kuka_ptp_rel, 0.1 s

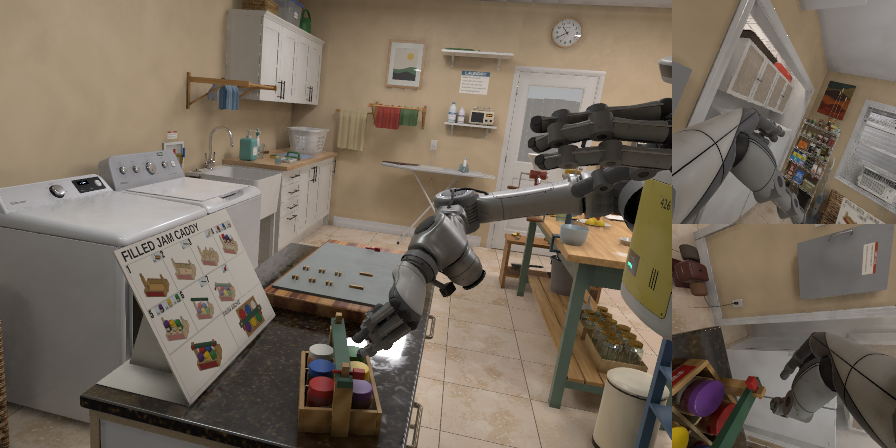R joints 74 20 -80 103 31 -42 -4, 593 237 1095, 67 22 -70, -30 95 2, 17, tips 15 27 135, 16 74 136, 6 47 80, -11 43 71. L joints -6 59 75 136 -110 78 -103, 390 470 1434, 86 -37 -34, -49 -78 -40, 104, tips 9 10 133, 25 -112 135, 6 -113 135, -11 -113 131. Torso joints 840. Base. Camera 497 976 1465, 20 -95 -23, -97 -23 9

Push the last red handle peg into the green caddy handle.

R: PTP_REL {A1 -0.04, A2 0.18, A3 -0.04, A4 -0.39, A5 0.37, A6 0.60, A7 -0.30}
L: PTP_REL {A1 0.23, A2 0.39, A3 -0.88, A4 0.08, A5 -0.65, A6 -0.11, A7 0.52}
SET_base({forward 6.9, left -2.0, turn_left -0.82})
